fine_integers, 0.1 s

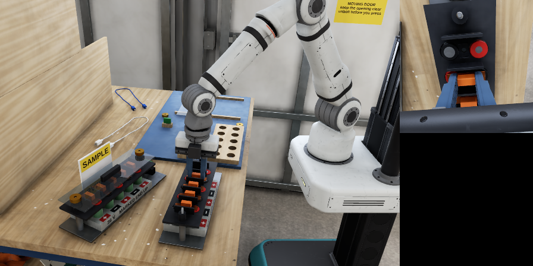R 522 223 89, 0 0 -100, -98 22 0, 25. Camera 550 1066 667, -4 -88 -47, -100 3 2
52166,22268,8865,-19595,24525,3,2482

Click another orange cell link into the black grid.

52166,22272,7650,-19604,24535,10,0
